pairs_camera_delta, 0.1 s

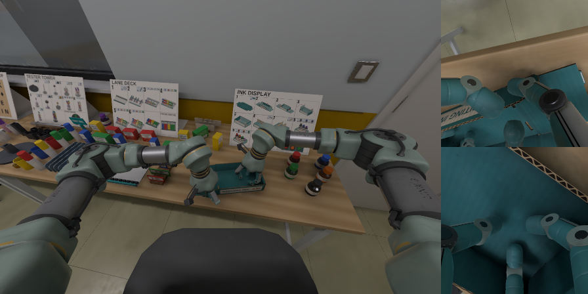R 115 136 657, -17 72 67, 98 3 21, 29, tips 0 -23 146, 19 11 147, -19 11 146. L -45 182 564, 10 71 70, -99 15 0, 9, tips 0 0 147, 16 -10 108, -16 -10 109. Base. Head 0 44. Camera 1413, 0 -72 -69

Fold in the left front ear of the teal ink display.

R: position x=+0 y=+11 z=+9 rotation rx=-0.3 ry=-0.3 rz=+0.3 grip=+9 thumb thumb_x=+0 thumb_y=+0 thumb_z=+0 index index_x=+6 index_y=+6 index_z=+3 middle middle_x=-2 middle_y=+5 middle_z=+3 | L: position x=+2 y=-20 z=+34 rotation rx=+0.1 ry=+0.4 rz=+0.3 index index_x=+0 index_y=+0 index_z=+0 middle middle_x=+0 middle_y=+0 middle_z=+0 | base forward=+0 left=+0 turn_left=+0.0
